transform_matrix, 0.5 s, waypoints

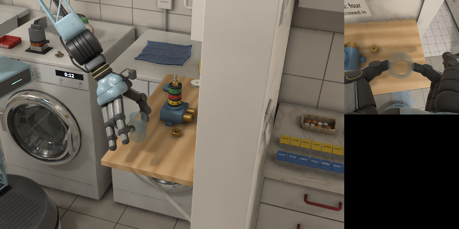R 826 27 1050, 64 3 -77, 4 -100 -1, 49, tips 0 -39 164, 30 108 169, 0 34 161, -30 107 171. Base. Camera 1459 -909 1799, -41 74 -53, 87 50 2
matrix: 0.765 0.035 0.643 0.826 0.021 -0.999 0.030 0.027 0.643 -0.009 -0.766 1.050; gripper: 0.049; thumb: 0.000 -0.039 0.164; index: 0.030 0.108 0.169; middle: 0.000 0.034 0.161; ring: -0.030 0.107 0.171
base: 0.000 0.000 0.000

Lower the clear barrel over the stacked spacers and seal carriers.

matrix: 0.763 0.129 0.634 0.822 0.098 -0.992 0.085 0.094 0.639 -0.003 -0.769 1.140; gripper: 0.034; thumb: 0.000 -0.033 0.162; index: 0.030 0.097 0.175; middle: 0.000 0.026 0.158; ring: -0.030 0.107 0.170
